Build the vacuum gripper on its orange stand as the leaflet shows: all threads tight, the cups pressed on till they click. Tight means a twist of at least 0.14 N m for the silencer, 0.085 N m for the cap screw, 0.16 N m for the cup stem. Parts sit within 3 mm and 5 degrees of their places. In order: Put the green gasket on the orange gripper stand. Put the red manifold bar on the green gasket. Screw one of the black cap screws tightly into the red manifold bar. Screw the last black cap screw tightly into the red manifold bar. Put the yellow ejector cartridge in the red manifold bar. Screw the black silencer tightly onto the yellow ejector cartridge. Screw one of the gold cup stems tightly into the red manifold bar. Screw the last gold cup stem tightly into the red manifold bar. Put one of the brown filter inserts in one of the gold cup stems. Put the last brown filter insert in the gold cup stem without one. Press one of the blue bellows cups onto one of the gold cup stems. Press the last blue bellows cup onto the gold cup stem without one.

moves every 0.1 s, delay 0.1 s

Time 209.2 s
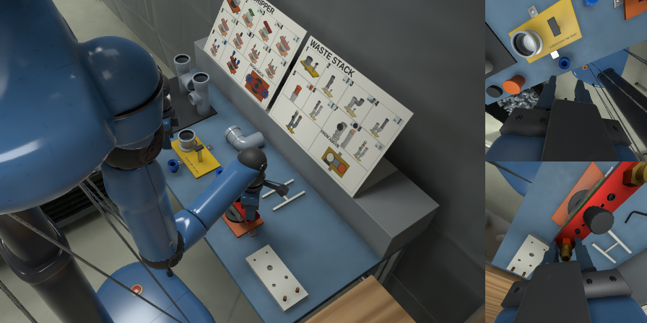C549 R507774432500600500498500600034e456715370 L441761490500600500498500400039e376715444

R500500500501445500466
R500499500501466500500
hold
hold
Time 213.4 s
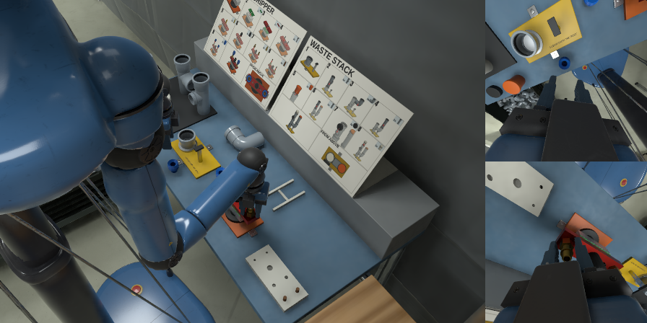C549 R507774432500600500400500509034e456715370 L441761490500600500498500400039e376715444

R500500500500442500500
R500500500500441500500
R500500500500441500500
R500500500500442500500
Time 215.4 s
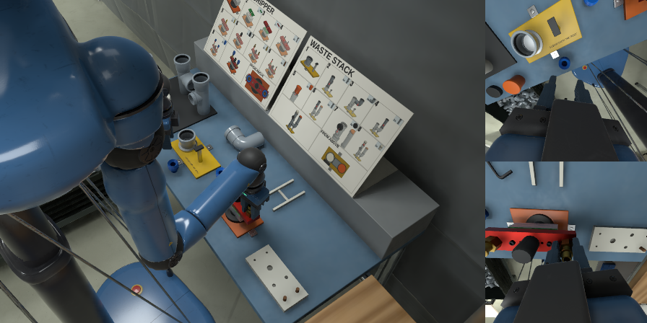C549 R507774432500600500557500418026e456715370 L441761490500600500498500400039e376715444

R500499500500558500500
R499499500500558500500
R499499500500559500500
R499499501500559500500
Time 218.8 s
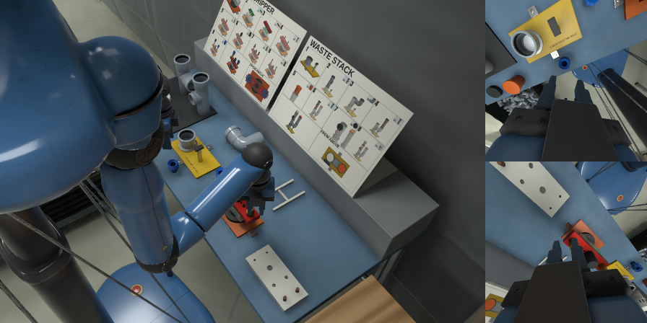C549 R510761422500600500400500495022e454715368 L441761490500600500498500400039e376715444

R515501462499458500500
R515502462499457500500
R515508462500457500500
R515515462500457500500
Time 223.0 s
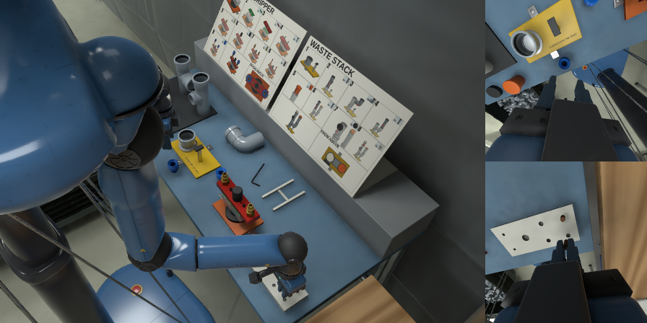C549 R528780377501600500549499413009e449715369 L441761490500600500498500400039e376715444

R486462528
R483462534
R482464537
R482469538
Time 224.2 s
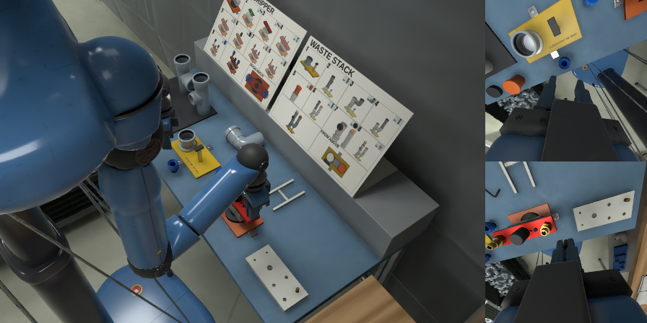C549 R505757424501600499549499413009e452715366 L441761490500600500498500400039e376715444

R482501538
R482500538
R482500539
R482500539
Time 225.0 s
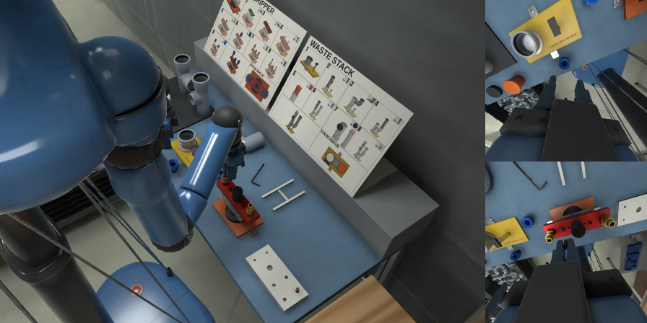C549 R490757454501600499549499413009e460714380 L441761490500600500498500400039e376715444

R491504518
R495506510
R498504505
hold
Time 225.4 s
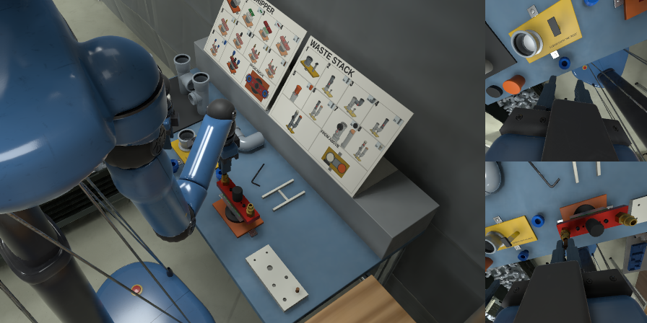C549 R487759461501600499549499413009e462713386 L441761490500600500498500400039e376715444

hold
hold
hold
R500504500
R499509500
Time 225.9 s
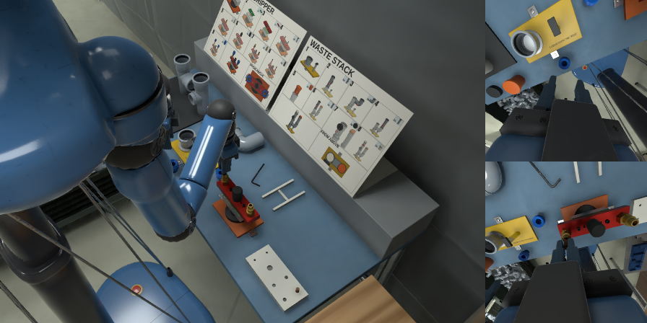C549 R487759461500600500549500413009e462713386 L441761490500600500498500400039e376715444

R499511499
R500511500
R500510500
hold
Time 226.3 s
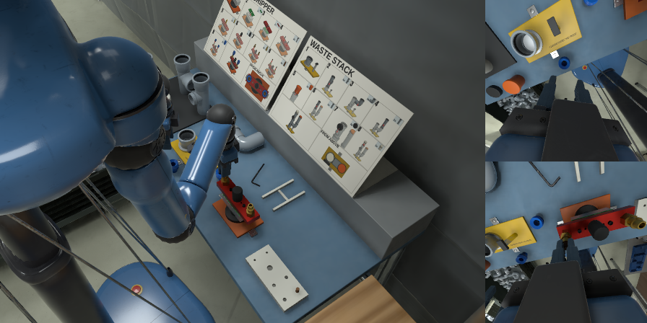C549 R487764461500600500549500413009e461713386 L441761490500600500498500400039e376715444

hold
hold
R500500501500500500510
hold
hold
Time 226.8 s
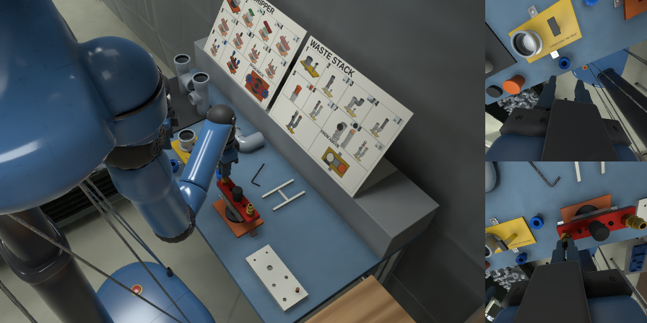C549 R487764461500600500549499413010e461713386 L441761490500600500498500400039e376715444

R500500500
hold
hold
R501494499500500500503
R501488498
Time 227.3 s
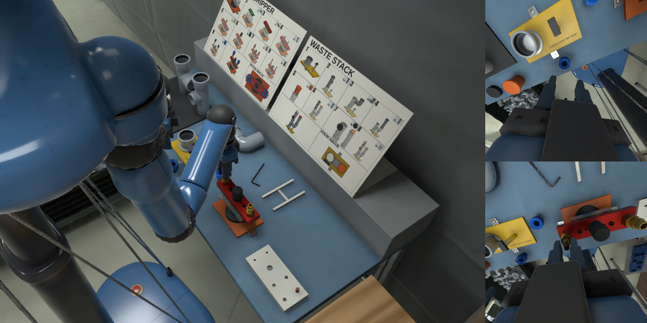C549 R487764461500600500549499413022e461713386 L441761490500600500498500400039e376715444

R504485494
R508485488
R513490479500499500500
R517496472500498500500
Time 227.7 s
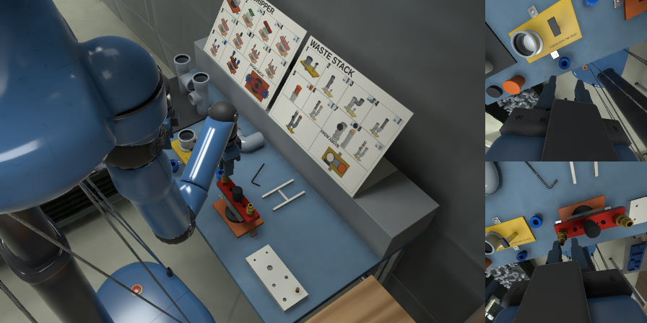C549 R489758458500600500549500413022e461714385 L441761490500600500498500400039e376715444

R520499467500498500500
R522500464500497500500
R523500463500497500500
R523500464500497500500
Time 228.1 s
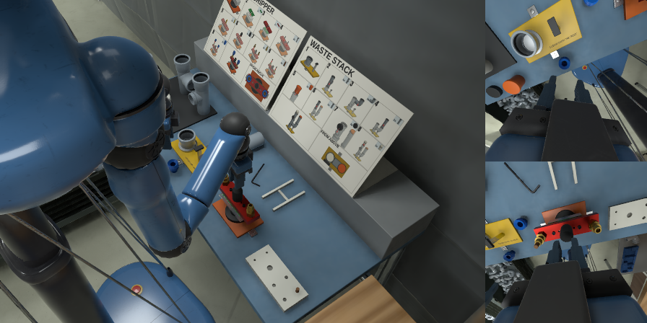C549 R499757442500600500552500415022e459715374 L441761490500600500498500400039e376715444

R523500464499496500500
R522501464499496499500
R523500464499496499500
R523500463499495499500
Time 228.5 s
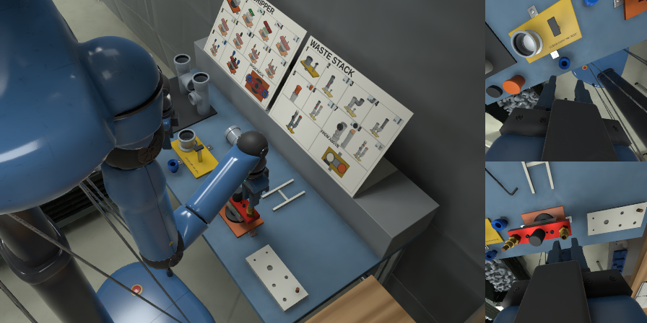C549 R508757429500600500556501417022e456715370 L441761490500600500498500400039e376715444

R523502463500495500500
R523505464500495500500
R523511464499495499500
R523519464499496499500
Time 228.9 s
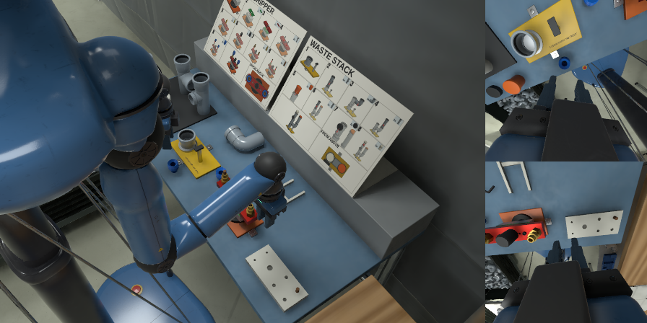C549 R518758413499600501562501422022e453715368 L441761490500600500498500400039e376715444

R524528463499496500500
R524533463499496499500
R523535464500497499500
R523535465500498499500
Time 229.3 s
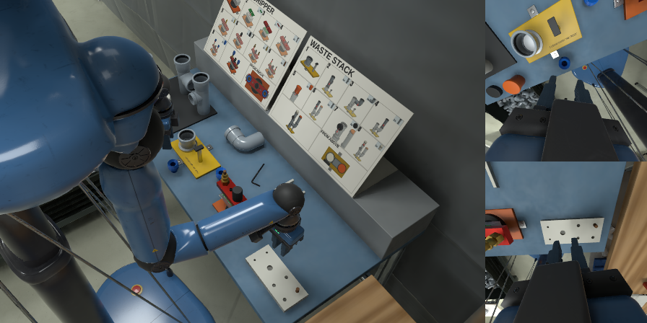C549 R528769396500600500567500426022e453715369 L441761490500600500498500400039e376715444

R521533468499498499500
R517530473
R512522482
R507512489
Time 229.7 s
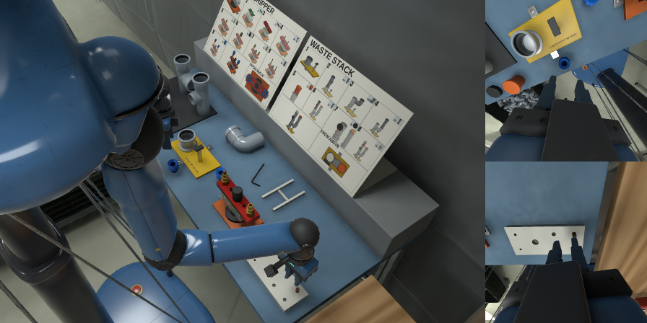C549 R538785382500600500569501428022e460715371 L441761490500600500498500400039e376715444

R503505495
hold
hold
hold
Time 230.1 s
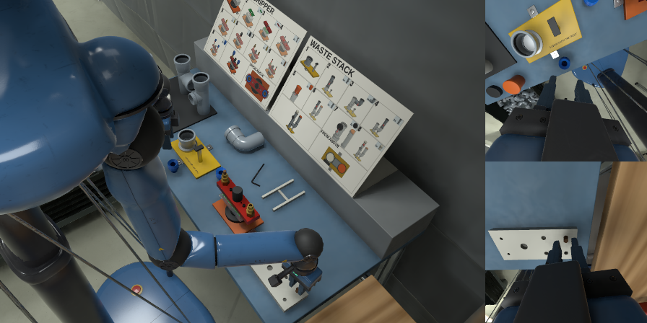C549 R539787380500600500569500428022e460715371 L441761490500600500498500400039e376715444

hold
R501506500500499500500
R501511501
R501513501
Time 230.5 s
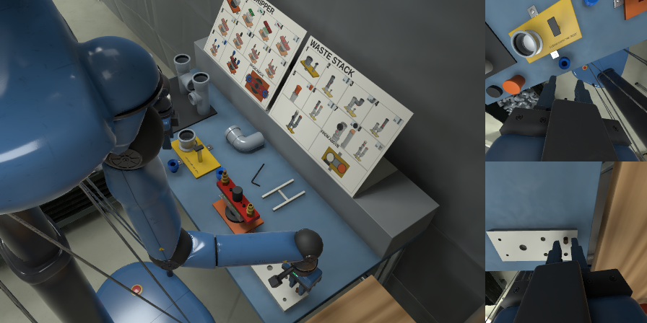C549 R539789380500600500570500428022e461715371 L441761490500600500498500400039e376715444

R501512500
R500507500
hold
hold
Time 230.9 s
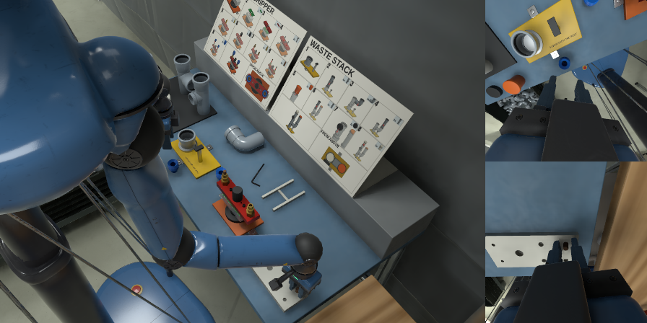C549 R539793380500600500570500428022e462715371 L441761490500600500498500400039e376715444

R499500500500500500485
hold
hold
hold
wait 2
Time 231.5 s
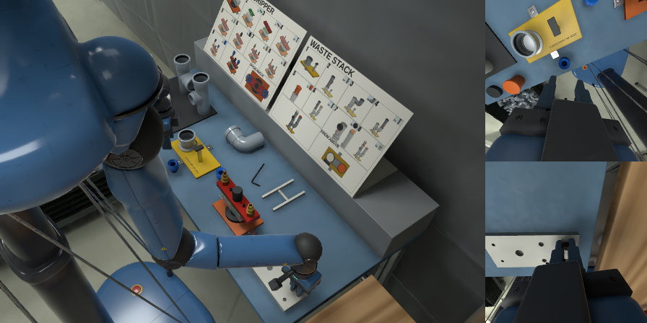C549 R539793380500600500570500428009e462715371 L441761490500600500498500400039e376715444

hold
hold
R500494500500500500497
R500488500
R499478503
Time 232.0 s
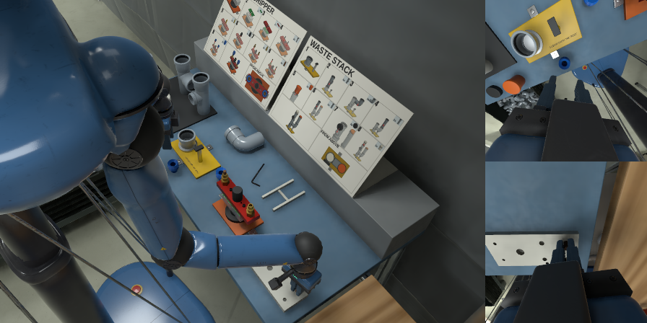C549 R539792380500600500570500428009e462715371 L441761490500600500498500400039e376715444

R496469506
R492464513
R487463520
R483462527
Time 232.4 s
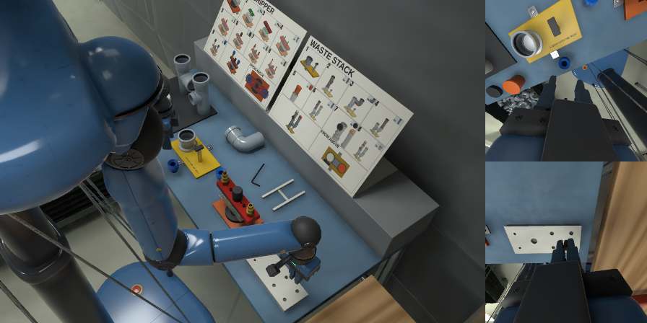C549 R537778384501600500570499428009e458715371 L441761490500600500498500400039e376715444

R480463533
R479465536
R478469536
R478478536
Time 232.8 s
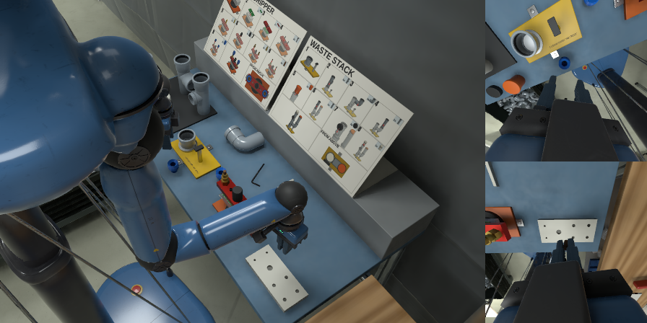C549 R528762399501600500570499428009e454715369 L441761490500600500498500400039e376715444

R477488536
R477495536
R478499536
R478500536
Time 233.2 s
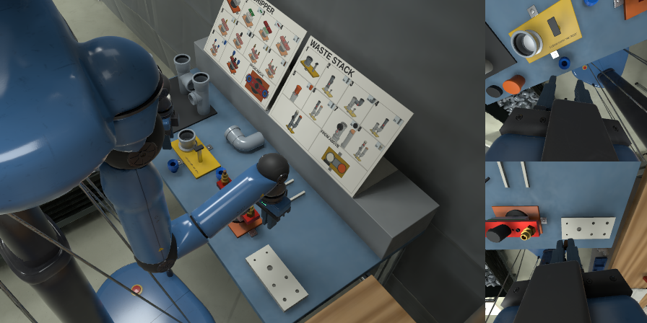C549 R518757414501600499570499428009e454715369 L441761490500600500498500400039e376715444

R478500535
R481501531
R485502526
R490505518
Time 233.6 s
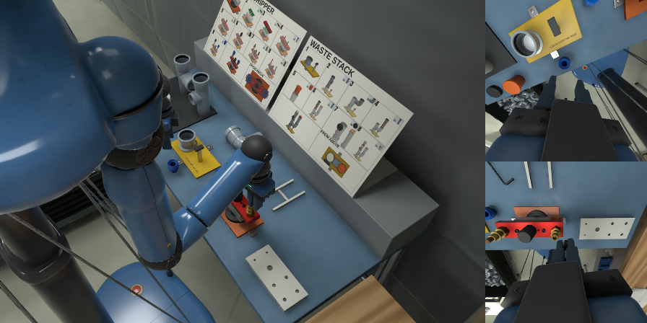C549 R509757428501600499570499428009e456715370 L441761490500600500498500400039e376715444

R493507511
hold
R499501501
hold
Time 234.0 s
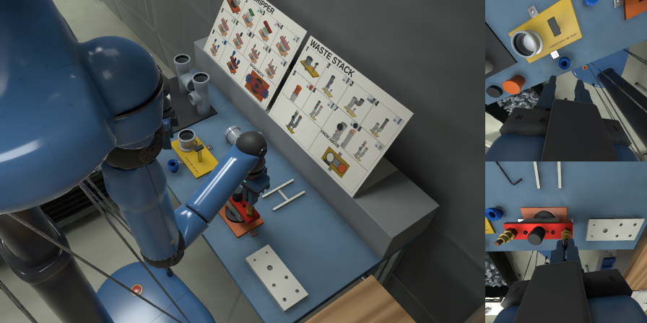C549 R507759432500600500570500428009e457715371 L441761490500600500498500400039e376715444

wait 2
R500502500
R499505500
R499506500
R500507499
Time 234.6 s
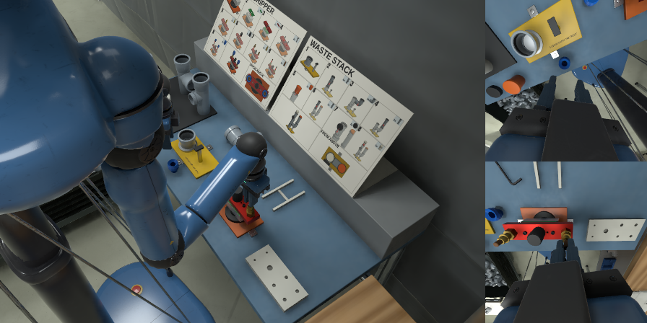C549 R506761432500600500570500428009e457715371 L441761490500600500498500400039e376715444

R500508499
R500508500
R500505500
hold
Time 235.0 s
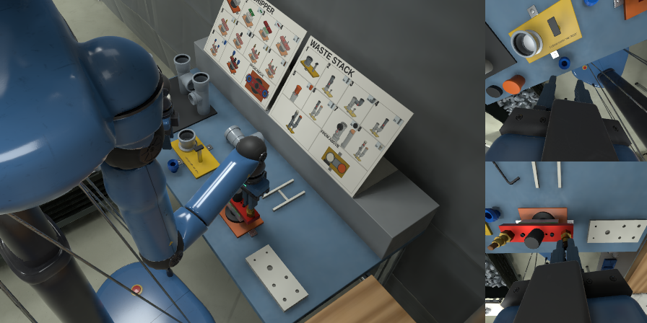C549 R506764432500600500570500428009e456715370 L441761490500600500498500400039e376715444

hold
R500501500500500500510
hold
hold
hold
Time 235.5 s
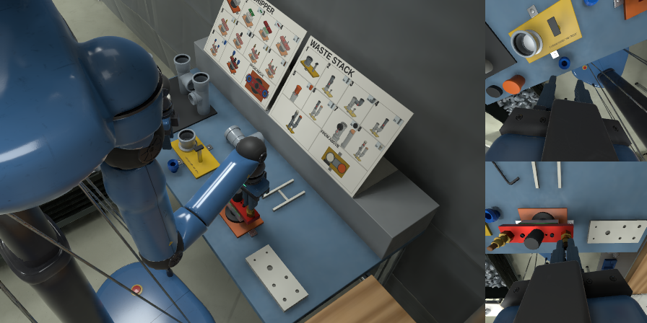C549 R507764432500600500570500428009e456715370 L441761490500600500498500400039e376715444

hold
hold
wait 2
R500492499 L500506501500489500513
R501485497 L500514502500478500500
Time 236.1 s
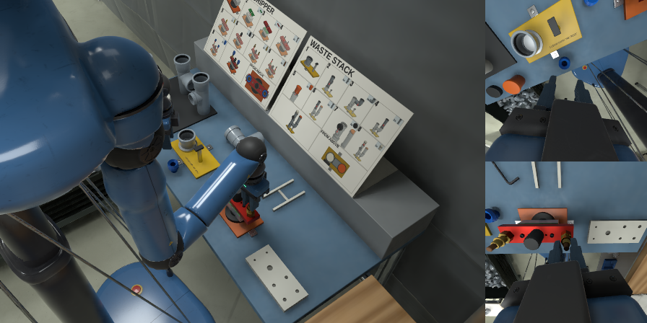C549 R506764432500600500570500428019e456715370 L441761490500600500498500400039e376715444

R504484489 L500525503500473500500
R508486480 L499534503500472500500
R513492468 L499538501500482500500
R517498460 L500537500500494500500
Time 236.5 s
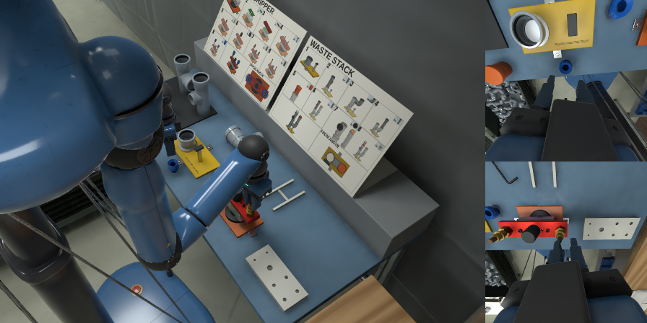C549 R508758427500600500570500428019e455715369 L441772491500600500535500406051e376715444

R518500455 L501528500
R519500454 L500517500
R520500453 L500507500
R520500453
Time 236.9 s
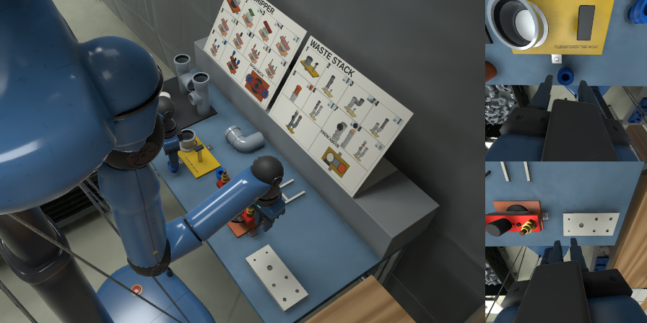C549 R516757408500600501570501428019e450715366 L441785491500600500540500409052e377715445

R519500454 L500500500
R519500454
R518502457
R516504462
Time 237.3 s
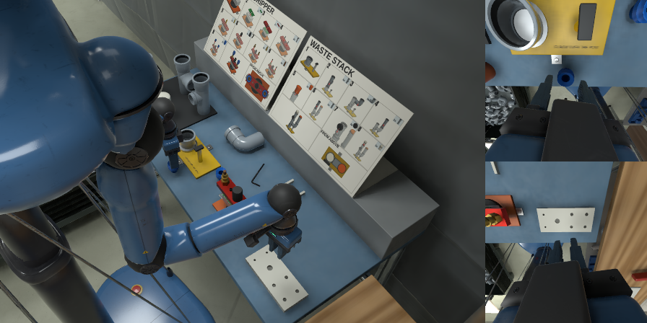C549 R525757388500600501570501428019e449715368 L441785491500600500540500408052e377715445

R512507472
R508509483
R504507493
hold
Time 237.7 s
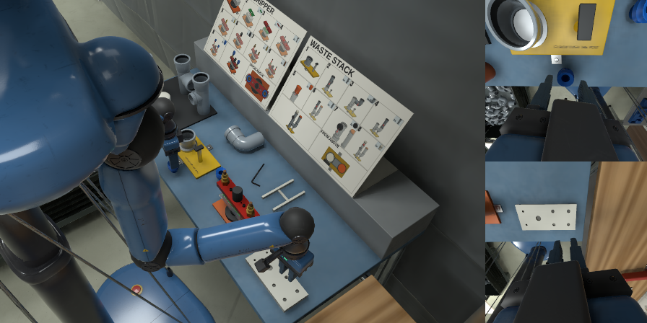C549 R530760376500600501570500428019e451715370 L441785491500600500540500408052e377715445

R500500500
hold
hold
L500504500
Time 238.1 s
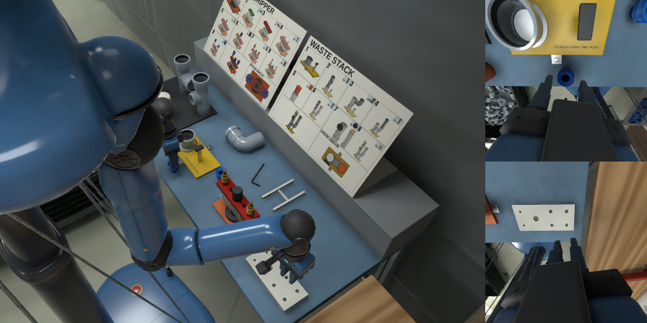C549 R531761375500600500570500428019e452715370 L441785491500600500540500408052e377715445

L499510501
L499516501
L500519500
L500517499
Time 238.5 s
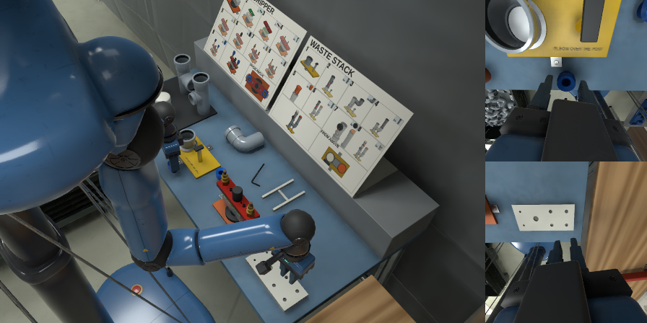C549 R531761375500600500570500428019e452715370 L441791492500600500540500408052e378715445

L500512500
L500506500
hold
hold
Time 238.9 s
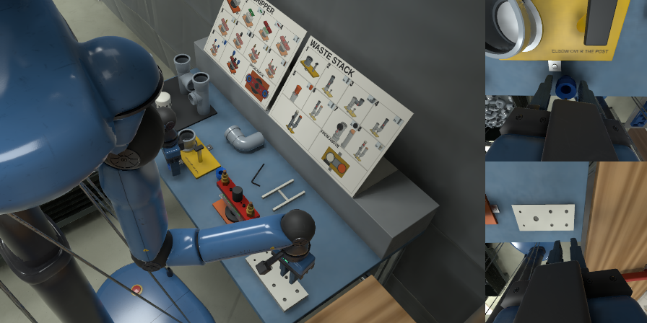C549 R531761375500600500570500428019e452715370 L441795492500600500540500408052e379715446

L500500500500500500460
L500500500500500500460
L500500500500500500460
L500499500500500500460
L500499500500500500463
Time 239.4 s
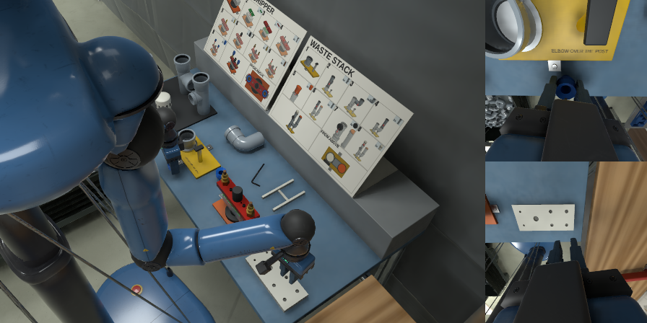C549 R531761375500600500570500428019e452715370 L441795491500600500540500408036e379715446

hold
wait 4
L500495500
L501489499
L505480495
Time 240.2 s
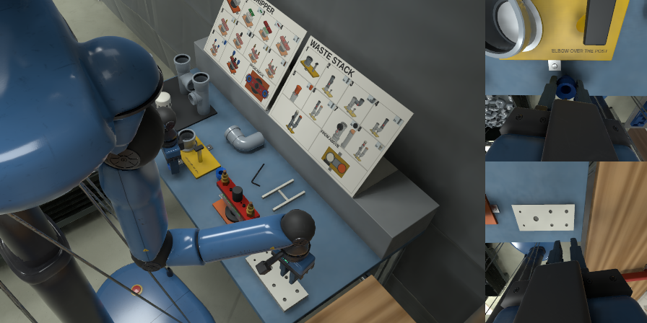C549 R531761375500600500570500428019e452715370 L441794492500600500540500408036e379715446

L510472491
L516467485
L521465480
L526464476
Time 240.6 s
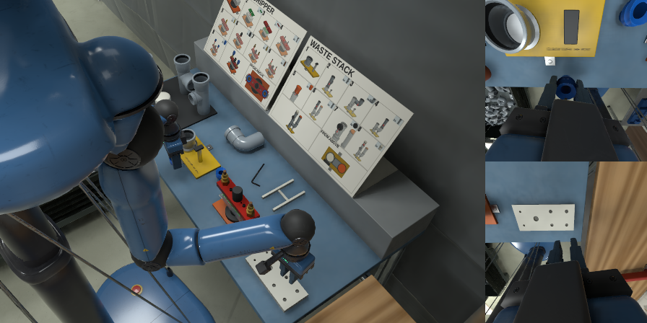C549 R531761375500600500570500428019e452715370 L445783488500600500540500408036e378715446

L529463473
L530463473
L529464473
L529467473
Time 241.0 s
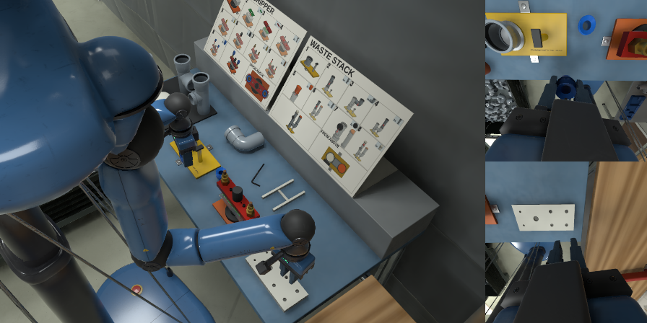C549 R531761375500600500570500428019e452715370 L459765475500600500540500408036e385715449

L530472473
L530481473
L530490473
L530496473
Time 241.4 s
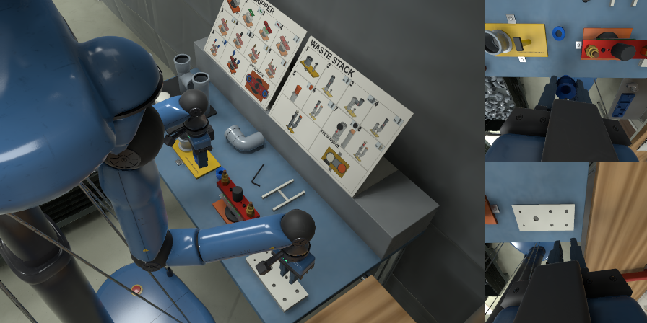C549 R531761375500600500570500428019e452715370 L470755465500600500540500408036e394714450

L529498473
L529499473
L529500473
L529500473
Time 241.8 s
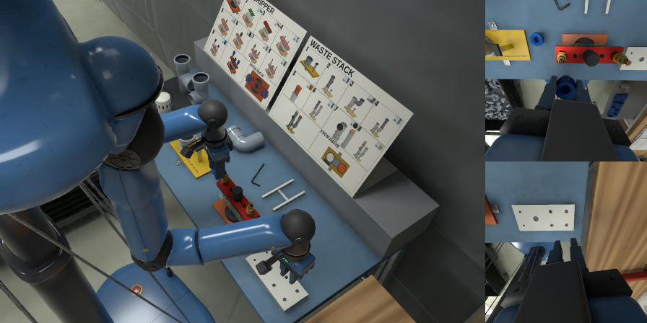C549 R531761375500600500570500428019e452715370 L485754451500600500540500408036e409711448

L529499473
L529499473
L528500474
L524500478
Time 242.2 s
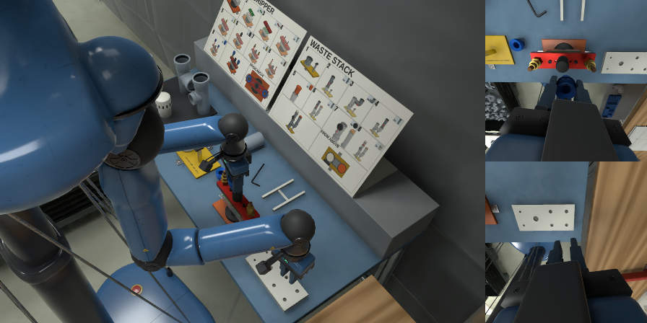C549 R531761375500600500570500428019e452715370 L496754441500600500540500408036e418707446

L520501482
L513504488
L508506492
L503504497
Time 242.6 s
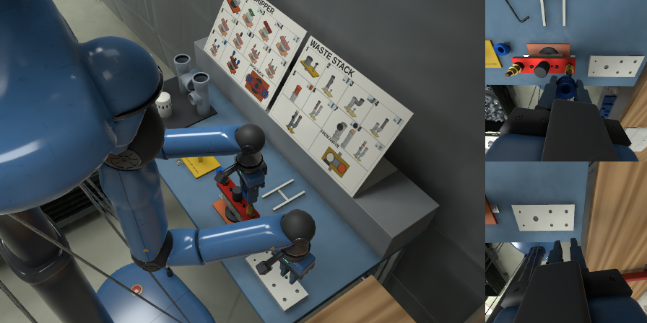C549 R531761375500600500570500428019e452715370 L506755433500600500540500408036e426703443

hold
hold
L500500500
hold
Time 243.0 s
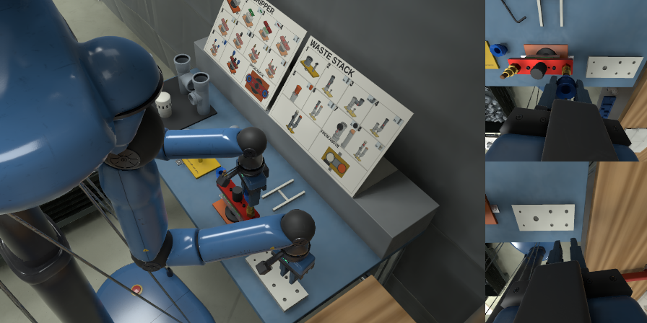C549 R531761375500600500570500428019e452715370 L506756432500600500540500408036e427703442

hold
L500502499
L499505499
L499507499
L499510500
